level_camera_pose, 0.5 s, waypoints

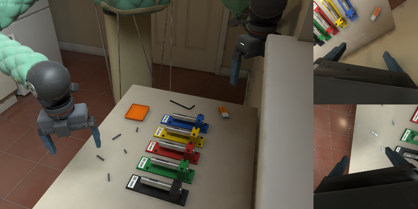R -220 505 504, 8 100 3, 99 -9 12, 110. L 267 378 655, 0 100 0, 90 0 43, 110. Camera 1404, 0 59 81, 100 0 0
R445626376508600503599491512110 L567595414500600500590500543110

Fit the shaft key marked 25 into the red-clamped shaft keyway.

R466619369500600500598500519110
